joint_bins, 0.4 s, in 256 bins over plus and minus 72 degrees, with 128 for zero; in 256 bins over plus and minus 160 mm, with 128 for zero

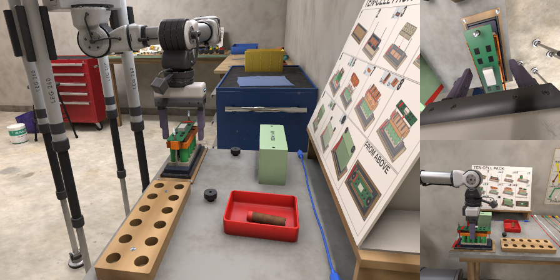R joints -54 93 89 109 87 90 -6, 718 -4 80, 0 0 -100, -76 -65 0, 76. Torso joints 661. Camera 1273 -373 327, -72 59 -37, 64 77 -3

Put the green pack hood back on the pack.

128 130 125 128 125 130 128 176 128
